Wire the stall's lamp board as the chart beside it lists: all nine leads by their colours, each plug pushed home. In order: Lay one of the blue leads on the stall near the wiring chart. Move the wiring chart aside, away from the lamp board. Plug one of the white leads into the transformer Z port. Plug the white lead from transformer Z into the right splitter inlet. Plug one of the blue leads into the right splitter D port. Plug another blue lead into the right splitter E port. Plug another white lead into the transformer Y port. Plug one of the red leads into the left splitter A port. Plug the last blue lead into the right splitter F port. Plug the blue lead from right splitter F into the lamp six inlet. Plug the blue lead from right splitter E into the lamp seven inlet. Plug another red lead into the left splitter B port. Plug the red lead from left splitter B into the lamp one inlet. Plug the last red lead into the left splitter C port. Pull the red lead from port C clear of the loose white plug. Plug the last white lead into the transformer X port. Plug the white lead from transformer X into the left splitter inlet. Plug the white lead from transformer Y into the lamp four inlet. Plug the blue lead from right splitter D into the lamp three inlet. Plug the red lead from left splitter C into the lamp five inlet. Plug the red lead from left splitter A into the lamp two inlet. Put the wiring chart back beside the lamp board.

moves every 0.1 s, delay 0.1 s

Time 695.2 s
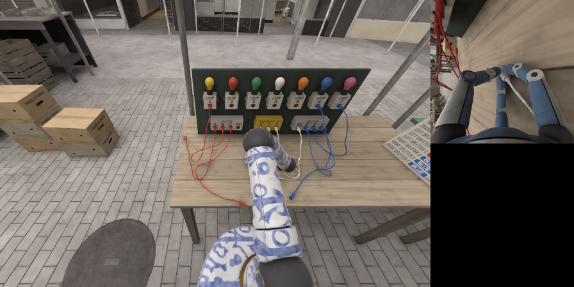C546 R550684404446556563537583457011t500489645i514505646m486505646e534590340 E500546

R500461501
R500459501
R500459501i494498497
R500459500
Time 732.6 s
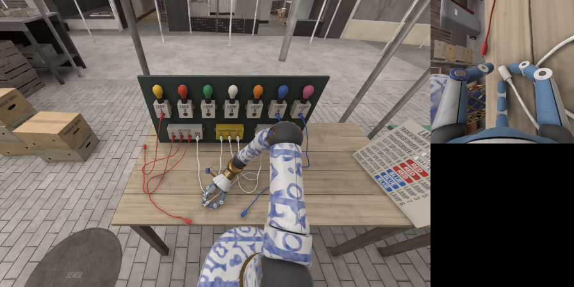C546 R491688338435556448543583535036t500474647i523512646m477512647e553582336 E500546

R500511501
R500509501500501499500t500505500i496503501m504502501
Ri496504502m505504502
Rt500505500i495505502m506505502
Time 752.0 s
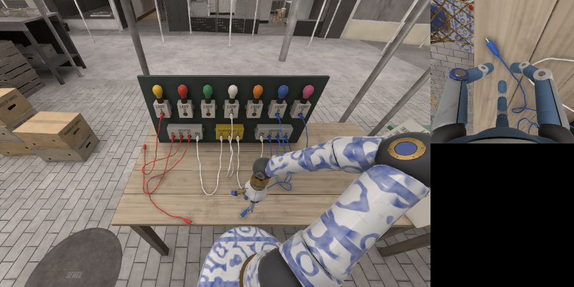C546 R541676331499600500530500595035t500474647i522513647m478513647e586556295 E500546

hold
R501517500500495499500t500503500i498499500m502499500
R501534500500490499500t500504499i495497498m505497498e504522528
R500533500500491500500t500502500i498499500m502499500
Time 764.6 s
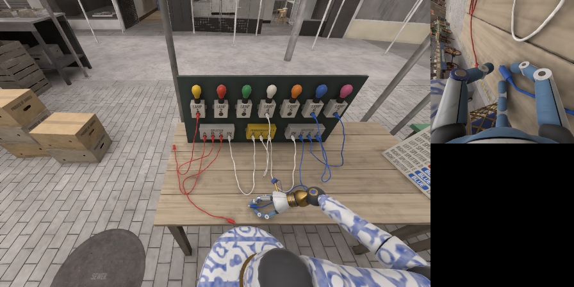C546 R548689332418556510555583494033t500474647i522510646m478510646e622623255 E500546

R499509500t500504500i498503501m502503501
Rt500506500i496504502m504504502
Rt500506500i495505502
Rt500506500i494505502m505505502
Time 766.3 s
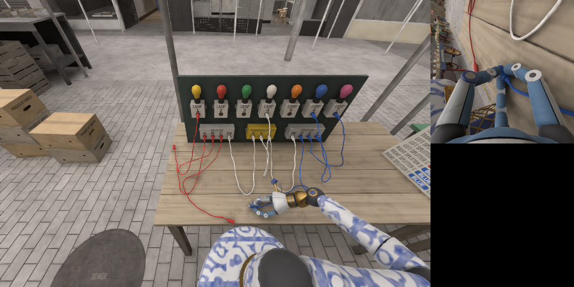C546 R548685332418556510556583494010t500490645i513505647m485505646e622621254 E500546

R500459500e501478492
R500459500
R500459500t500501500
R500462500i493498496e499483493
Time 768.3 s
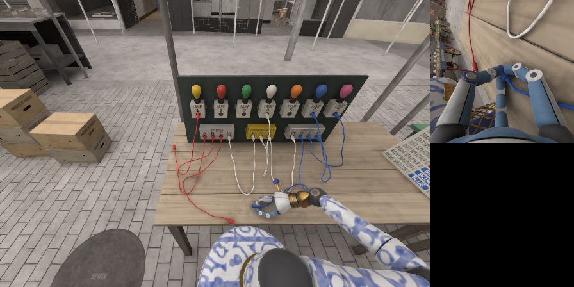C546 R550689332418556510556583494012t500489646i514505647m484505647e622624254 E500546

Rt500497500i502502500m498502500
Rt500493500i504503500m496503500
Rt500488500i508506500m492507500
Ri508507500m491509500
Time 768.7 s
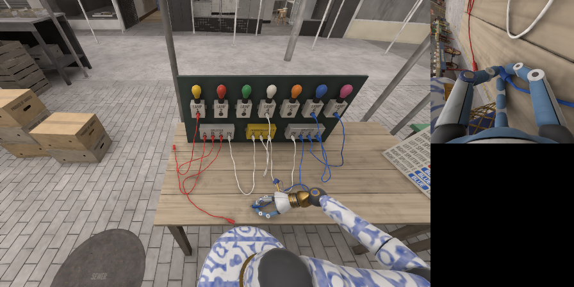C546 R550689332418556510556583494020t500484646i517506646m482507646e622624254 E500546

Rt500493501i507508501m491509501
Ri506508501m493510501
Ri506508502m493510502
Ri506509502m494510502
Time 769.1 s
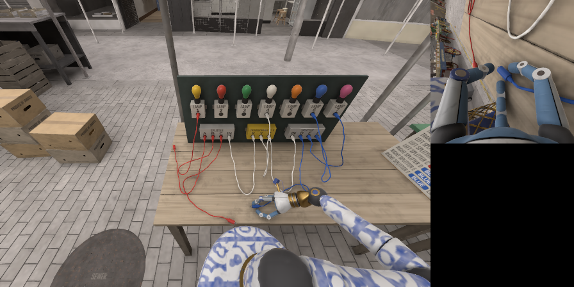C546 R550689332418556510556583494034t500474647i521510645m477510645e622624254 E500546

R501500500m494511503
R501499500i505510502m494511503
Rm495511503
Ri504508502
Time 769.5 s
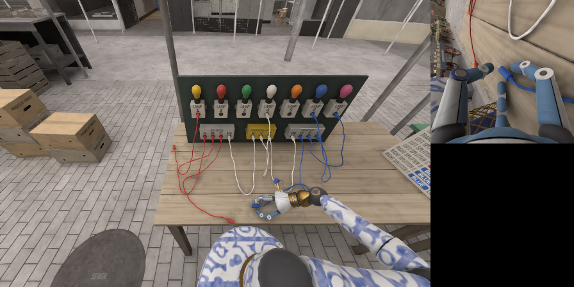C546 R550688332418556510555583494038t500474647i524513646m475514646e622623254 E500546

Rm495510502
hold
Ri503507502m496510502
R501505501500496500500
R501508502500492500500m496510503
R501510503500489500500i503507503
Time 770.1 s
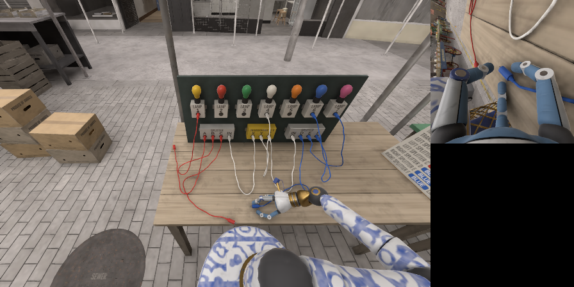C546 R550688332417556505555583496037t500474647i523511646m474511646e622624256 E500546

R500511503500489500500t500504500i501505502m500507502e499511522
R500510503500493499500t500506500i497503502m506504501
R499508502500497499500t500506500i497503502m508504501
Rt500506500i496504502m509505501
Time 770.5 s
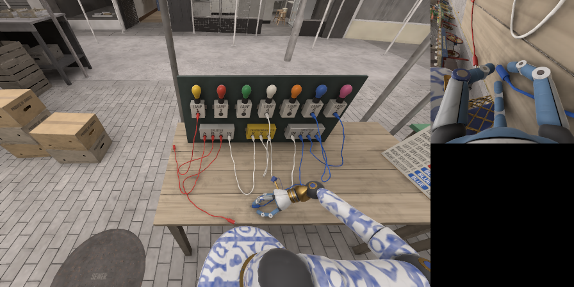C546 R551690333417556497556583502028t500480647i520504645m476504646e622626262 E500546

R498505500t500506500i495505502m509505501
Rt500506499i495505501m508505500
Rt500506500i494504501m508505501
Rt500501500i494504501m507504501
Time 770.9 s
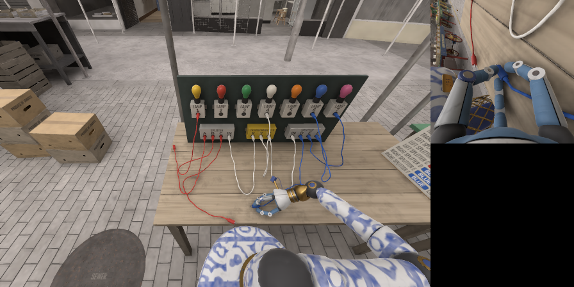C546 R551690333417556497556583502016t500485647i516502646m483502646e622626262 E500546

Ri494504501m504505501
Ri494503501m502506500
Rt500503499i497505500m504505500
Rt500506497i494503498m509502498
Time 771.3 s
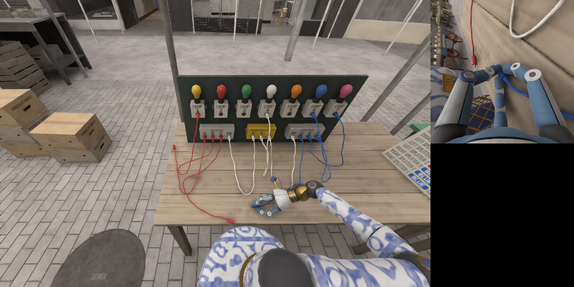C546 R551690333417556497556583502013t500485647i513501646m484502646e622626262 E500546

R499502500t500507497i494502497
R499496500
R499487500
R500474500t500503499m508499497e501486497
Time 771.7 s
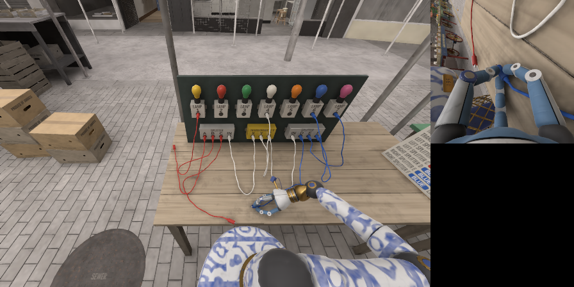C546 R550689333417556497556583502011t500489646i513504646m486504647e622624261 E500546

R500464500e501483495
R500460500i492498497e501480494
R500459500
R500459500
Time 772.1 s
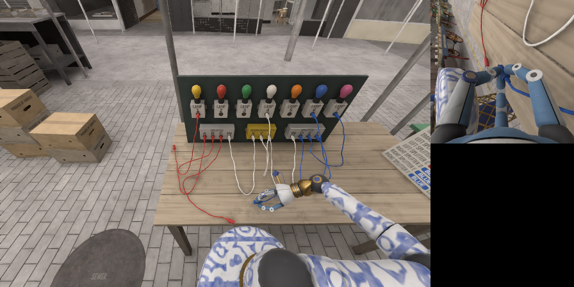C546 R550672333418557497557582502010t500489646i513505646m486505647e623615259 E500546

R500461500e499482497
R500475500
hold
R500499500t500501500m508497496
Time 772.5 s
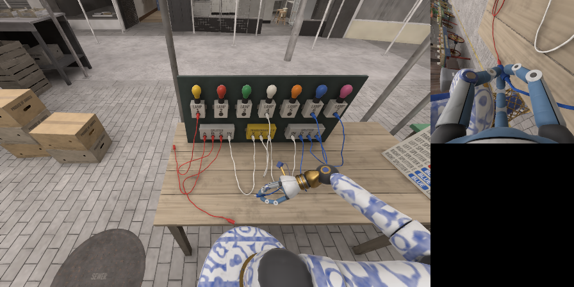C546 R551662333417556497556583502010t500489646i513505647m486505647e623610258 E500546

hold
hold
R498499503
R493495510500503500500e499489508
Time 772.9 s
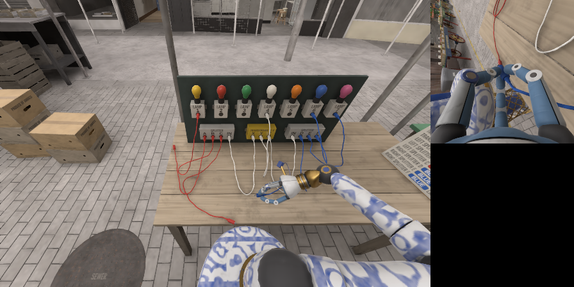C546 R550662333417556497556583502010t500489646i513505647m486504647e623610258 E500546

R487489520500507500500e498478512
R481483531500511500500i492498496e496469518
R475478542500516501500e492462525
R472476553500521501500e486453531
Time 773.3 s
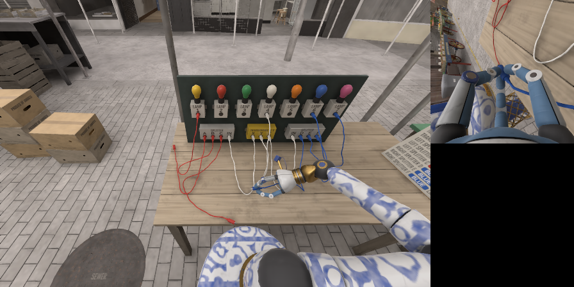C546 R543655346418556509556583494010t500489646i513504646m486504647e621598266 E500546

R471474562500525501500e479447536
R472474571500530500500e471445539
R476476576501535500500e465448539
R483477576501538501500e461454537
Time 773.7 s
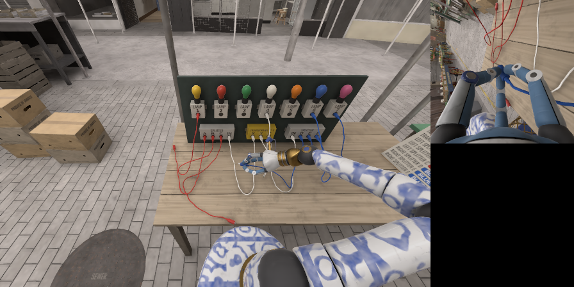C546 R533646371425556535550583475010t500489646i513504646m486504647e609576283 E500546

R491479572501540501500e459460533
R499480565501542500500
R506480554501542499500
R512478541501540499500e461474517
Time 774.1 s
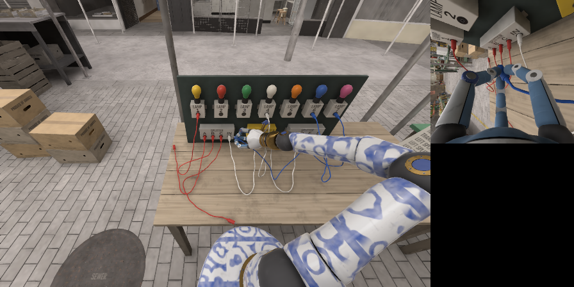C546 R531637400454555570529583453010t500489646i513504646m486504647e591561296 E500546

R514477527501536500500e465477511
R514479515501530499500e468479505
R512481507501523499500e473482502
R508487503501516499500
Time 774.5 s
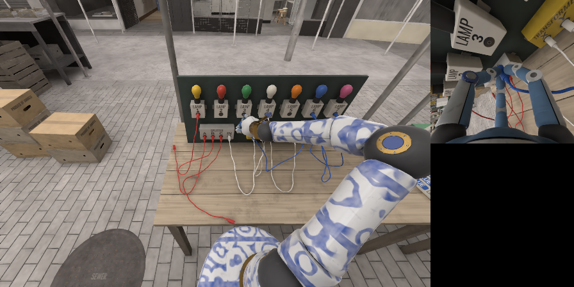C546 R537628411490554584506584446010t500489646i513504646m486504647e579552298 E500546

R505493501500509500500
hold
hold
hold
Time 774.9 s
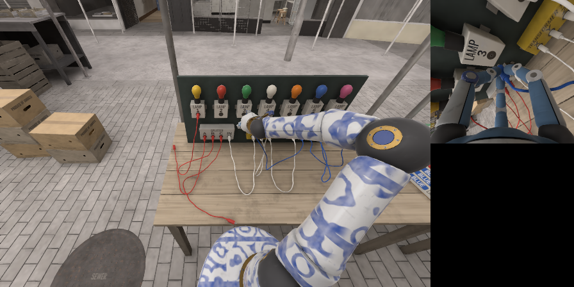C546 R539626411499554584500584446010t500489646i513504646m486504647e576551299 E500546

hold
hold
R500499506501500499500t500502499i489496495m510497495
R501500512t500503498i487495493m513495493
R501500515502499500500
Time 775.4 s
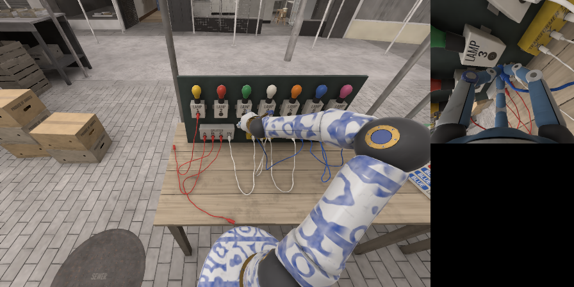C546 R539626414500553585501585447010t500489646i513504646m486504646e576552300 E500546

R501499513
R501499508t500503499i488496494
hold
hold
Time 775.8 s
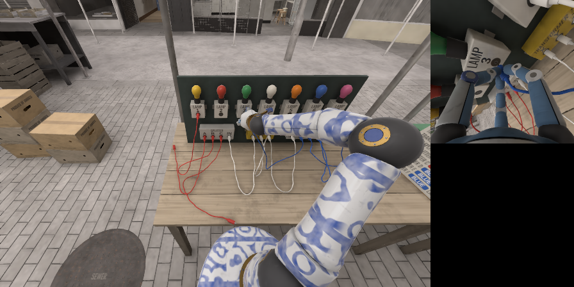C546 R539626417499552585501585448010t500489646i513504646m486503646e577554303 E500546

hold
hold
Ri488495494
hold
R499500501
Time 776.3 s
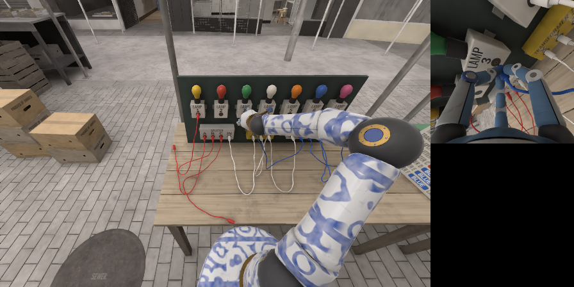C546 R539625417499552585501586448010t500489646i513503646m486503646e577554303 E500546

R499500503502501500500
R499500506503501500500
R500501507
R500500506
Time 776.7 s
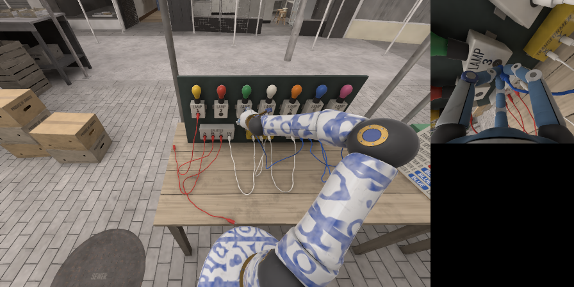C546 R539626419499550587500587450010t500489646i513503646m486503646e578556305 E500546

R500500504i487496493
R500500503
hold
hold
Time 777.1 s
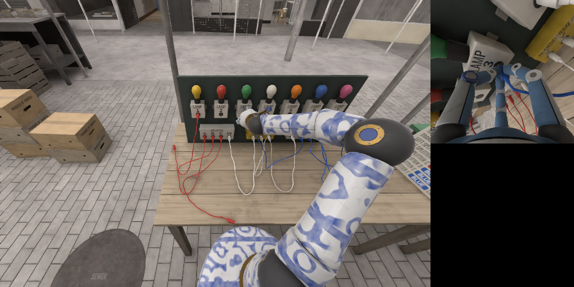C546 R539626421499550587501587450009t500489646i513503646m486503646e577556306 E500546

hold
R499499502t500504498i484494491m515494492
R499499503500501500500m516494492
hold
R500500504i485494492
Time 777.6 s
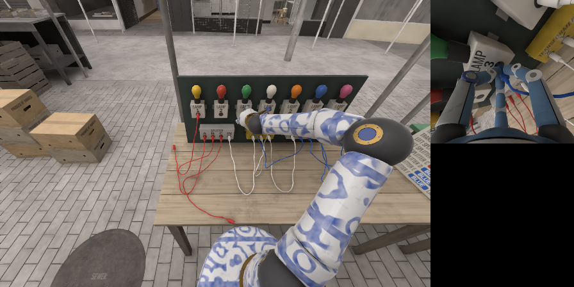C546 R539625421500550587500587450009t500490646i512503645m486503646e577556306 E500546

R500500505
R500500505
R500500505
hold
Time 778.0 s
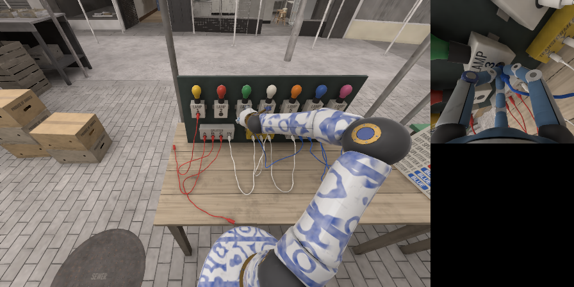C546 R539625422500550587500587450008t500490645i512503645m486503646e576556306 E500546

hold
hold
R500501502t500501499i492497496m508497496
R500501500t500499500i500501500m501500500
Rt500499500i501501500m499501500
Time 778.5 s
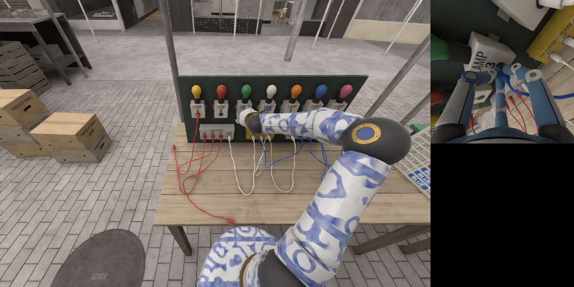C546 R539625421500550587500587450009t500490645i513503645m486503646e577556306 E500546

Rt500498500i501501500m499501500
Rt500497500i501501500m498501500
R500501500501500500500t500497500i502502500m498501500
R500504499505501500500t500490501i507506500m494506500
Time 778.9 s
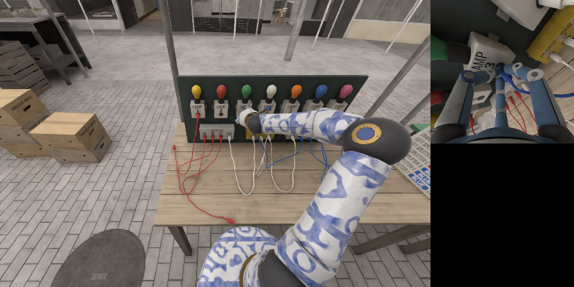C546 R539626421500549587500587451015t500487645i516505646m483505646e577556306 E500546

R500506498509501500500t500489501i507507500m494507500
R500507498512501500500t500491501i505506501
R499506498512501500500t500495501
R499504499508501500500i501502501
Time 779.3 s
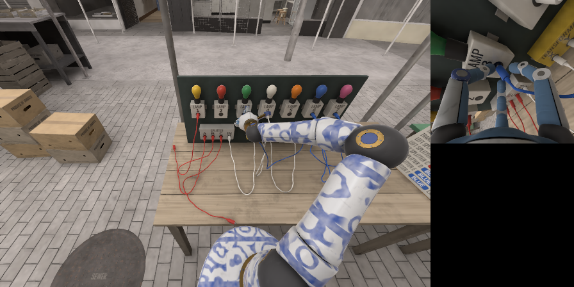C546 R539628421502536593500593464032t500476646i521511646m478511646e585565309 E500546

Rm500501500
hold
hold
R501501500502499500500
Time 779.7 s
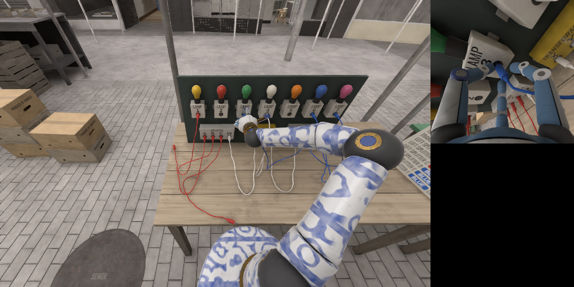C546 R538628421502533594500594467033t500475647i522512647m478512646e586567310 E500546

R502502499503497500500t500503500i497499500m502499500
Rt500505500i495498500m504498500
Rt500505500
Rt500505500i495497500m504498500
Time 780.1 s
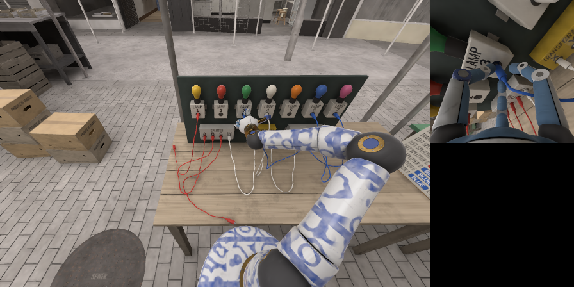C546 R539629421499531595500595469026t500480647i518511647m481511646e588569310 E500546

Rt500505500i495497500m504498500
Rt500505500i495497500m504498500
Rt500500499i495497500m504498501
Rt500499499i495497499m504498500
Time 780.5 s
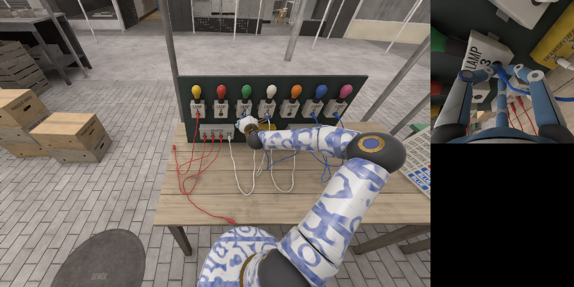C546 R539628421499531595500595469017t500483647i513508647m485508647e588569310 E500546

Ri499499499m505498500
Rm505497499
Rt500510496i486492492m513493493
Rt500518491i476486484m522487484
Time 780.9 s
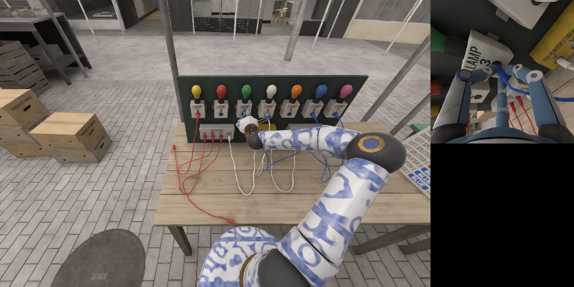C546 R539629421499531595500595469012t500483646i512506646m489506646e588569310 E500546

R500500500499500500500t500520490i474486482m524487482
R500498501494500500500t500519490
R500497503490500500500
R499497506492500500500t500521488i473485480m526486480
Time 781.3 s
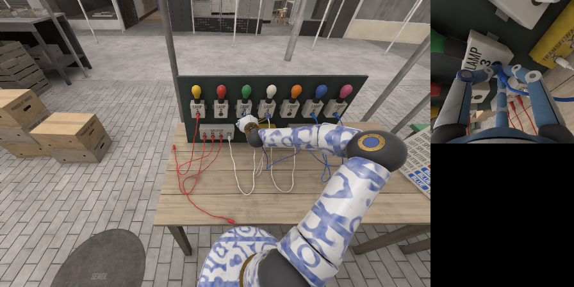C546 R539628421499538593500593462011t500484645i511506646m489506646e585565309 E500546

R499499509t500519489i474486481m524486482
R500501513t500521488i471484478m527484479
R500501514t500523486i469482474m529482475
R500501513499500500500t500524486i468481472m531481473
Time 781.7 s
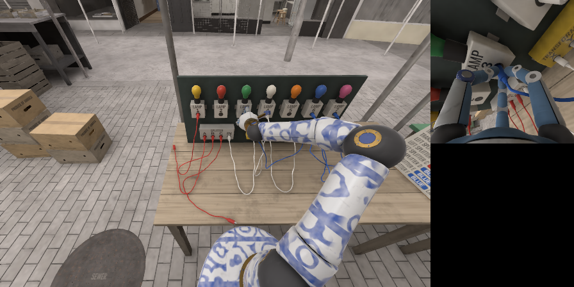C546 R539627424499541591500591459010t500486644i510507646m490507646e583563310 E500546

R500501509498500500500m531481473
R500501504499501500500t500523486
R500502499501501500500
R500502499
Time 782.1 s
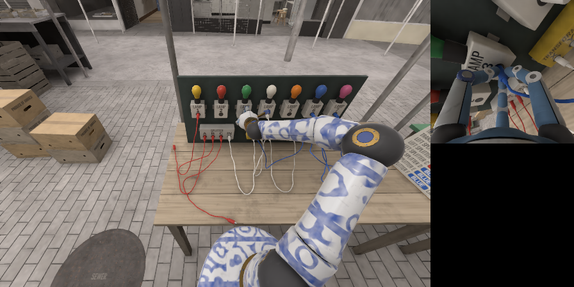C546 R539627423500541591500591459010t500486644i510507646m489507646e582563309 E500546

R500501500
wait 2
Rt500513494i482490489m517490489
Rt500500499i499500500m501500500
Rt500499500i501500500m499500500
Rt500499500i501501500m499501500
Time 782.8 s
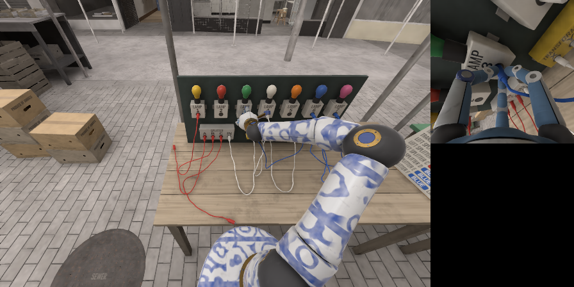C546 R539628423500541591500591459015t500483645i512508646m487508646e582563309 E500546

Rt500499499i501501499m499501499
Rt500498499i502501499m498501499
Rt500491501i509505500m491505500
Rt500489502
Rt500492502
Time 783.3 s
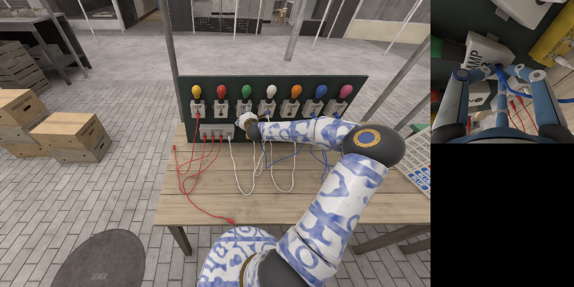C546 R539628423500541591500591459029t500476645i518511646m481511646e582563309 E500546

Rt500497501
R500498497t500497501
R500495492
R501490483t500500501i501500500
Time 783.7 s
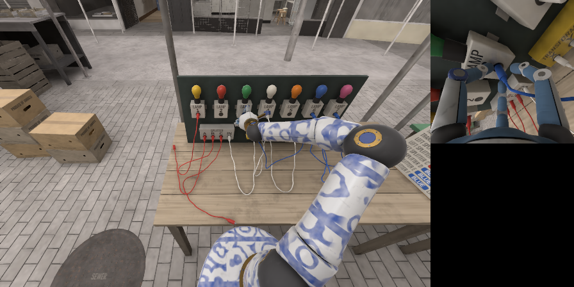C546 R539627420500541591500591459036t500473646i521513646m478513646e582562308 E500546

R501484472
R500480464
R500479462
R500484470
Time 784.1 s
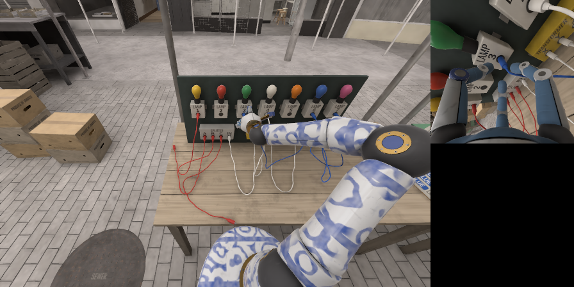C546 R539620408500541591500591459035t500474647i522513646m478513646e581552295 E500546

R500492485
R499499497500499500500
hold
R500500500
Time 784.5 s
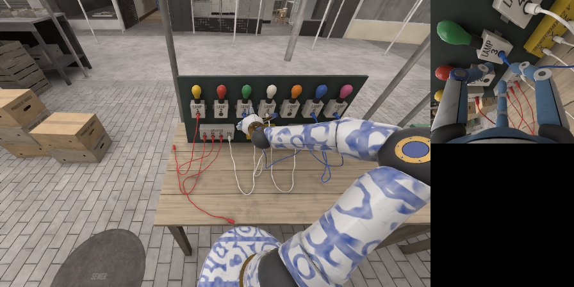C546 R539618404500541591500591459035t500474647i522513646m478513646e581550291 E500546

hold
hold
hold
R497500500500498500500
R487502501499494499500
